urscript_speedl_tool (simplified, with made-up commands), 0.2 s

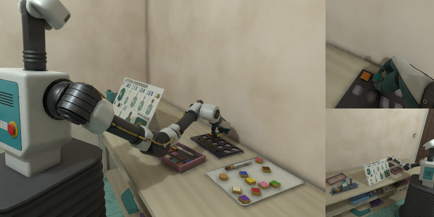R 286 494 1142, -5 92 40, 88 -15 46, 12, tips 15 28 124, 15 66 125, 7 45 63, -10 42 56, -22 42 51. Base. Camera 534, 0 30 95, 100 -1 0

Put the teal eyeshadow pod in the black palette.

speedl(in_tool([-0.003, -0.003, 0.004, 0.00, 0.00, 0.00]), a=5)
rq_move(255)
set_thumb([0.000, 0.000, 0.000])
set_index([0.000, 0.000, 0.000])
set_middle([0.000, 0.000, 0.000])
set_ring([0.000, 0.000, 0.000])
set_little([0.000, 0.000, 0.000])
set_base([0.000, 0.000, 0.00])
